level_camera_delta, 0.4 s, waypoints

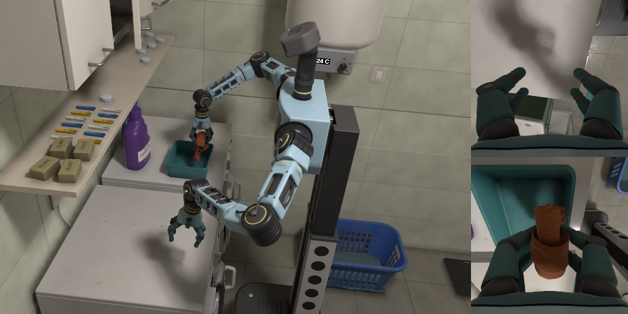R -93 1107 1757, 0 100 0, 99 0 -10, 19, tips 19 -17 131, 19 19 131, -19 19 131, -19 -19 132. L -108 1105 1124, -17 98 1, 98 17 -9, 70, tips 18 43 131, 19 -43 131, -19 -43 131, -19 44 131. Base. Camera 2106, 3 56 83, 100 -6 0

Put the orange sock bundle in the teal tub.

R475577502500501500498t500501499i500499500m500498500r500501500 L500500500500500500501i500500499m500500500r500500500 B500500500
